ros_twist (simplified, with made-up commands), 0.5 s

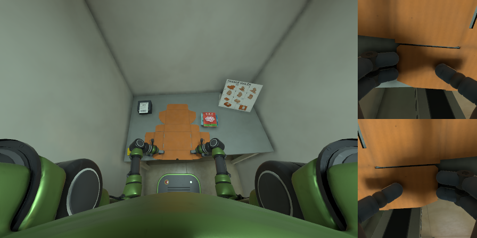R 333 -157 782, 0 7 -100, 1 -100 -7, 41, tips 0 -27 129, 12 31 131, -12 31 131. L 331 180 782, 1 -7 -100, 1 -100 7, 45, tips 0 31 130, 12 -30 130, -12 -31 131. Base. Head 0 60. Camera 98 1 1744, 50 0 -87, 0 -100 0

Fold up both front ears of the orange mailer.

right_twist: {linear: {x: -0.029, y: -0.016, z: 0.001}, angular: {x: 0.00, y: 0.00, z: 0.00}}
right_gripper: {position: 0.041}
right_thumb: {thumb_x: 0.000, thumb_y: -0.009, thumb_z: 0.003}
right_index: {index_x: 0.000, index_y: -0.004, index_z: -0.003}
right_middle: {middle_x: 0.000, middle_y: -0.004, middle_z: -0.003}
left_twist: {linear: {x: -0.027, y: -0.015, z: 0.002}, angular: {x: 0.00, y: 0.00, z: 0.00}}
left_gripper: {position: 0.028}
left_thumb: {thumb_x: 0.000, thumb_y: -0.009, thumb_z: -0.006}
left_index: {index_x: 0.000, index_y: 0.001, index_z: -0.001}
left_middle: {middle_x: 0.000, middle_y: 0.001, middle_z: -0.001}
cmd_vel: {linear: {x: 0.000, y: 0.000}, angular: {z: 0.000}}
head: {pan: 0.00, tilt: 0.00}
